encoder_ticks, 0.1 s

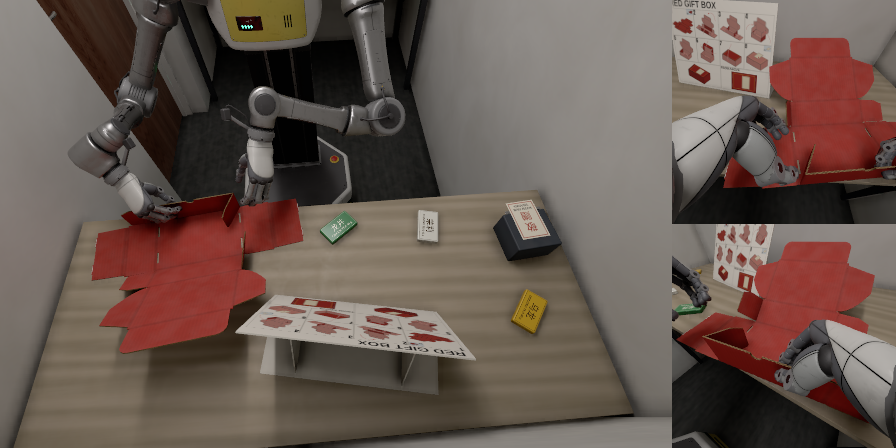R joints 5 33 4 116 64 -82 19, 525 -302 62, -20 53 -82, 97 22 -9, 0, tips 18 47 132, 23 60 134, 6 59 134, -11 59 131. L joints 43 19 -66 120 11 -93 118, 533 -98 130, 6 -55 -83, -94 -31 14, 54, tips 13 -16 134, 24 -86 135, 7 -86 135, -12 -86 132. Torso joints 730. Base. Camera 1085 110 899, -48 4 -88, 9 100 -1
2104,2422,2093,3370,2775,1118,2265,0,18,47,132,23,60,134,6,59,134,-11,59,131,2536,2265,1303,3414,2170,994,3385,54,13,-16,134,24,-86,135,7,-86,135,-12,-86,132,730,0,0,2048

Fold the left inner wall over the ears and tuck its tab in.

2103,2420,2091,3362,2773,1120,2261,0,24,82,110,21,39,124,6,52,131,-11,57,130,2482,2304,1217,3472,1970,950,3434,58,13,-14,134,24,-88,135,7,-88,135,-11,-88,132,731,0,0,2048
